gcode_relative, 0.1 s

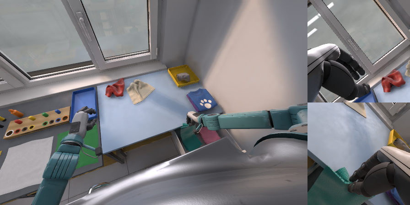R 327 -355 759, -4 0 -100, 100 0 -4, 1, tips 16 35 126, 22 51 126, 4 51 126. L 435 152 983, 61 -18 -77, -77 9 -63, 21, tips 15 -29 124, 21 -65 125, 4 -65 125. Base. Head -20 54. Camera 110 -25 1439, 55 -20 -81, -34 -94 0

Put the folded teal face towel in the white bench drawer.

T1 G91 G1 X0.1 Y-0.9 Z-1.1 A-0.2 B-0.4 C0.0 S0.0
T2 G91 G1 X0.0 Y0.0 Z0.0 A0.0 B0.0 C0.0 S20.9
